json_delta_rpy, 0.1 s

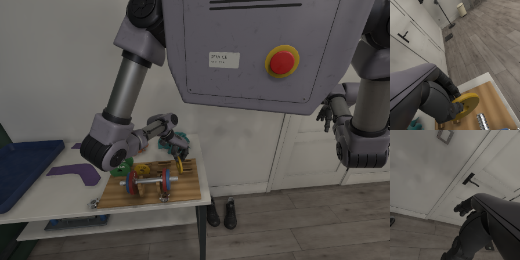R 531 -362 1147, 0 0 -100, 100 0 0, 96, tips 15 -12 123, 26 105 124, 5 106 125, -16 106 122, -40 102 103. L 239 284 1010, -6 11 -99, -57 81 12, 5, tips 16 -35 123, 21 -56 126, 5 -55 125, -11 -53 122, -29 -51 109. Base. Camera -405 -18 1590, 82 28 -51, 31 -95 -2

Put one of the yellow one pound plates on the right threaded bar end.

{"left": {"position": {"x": -1.0, "y": -4.0, "z": -15.4}, "rotation": {"roll": 0.0, "pitch": 0.0, "yaw": -4.0}, "grip": 0.00}}
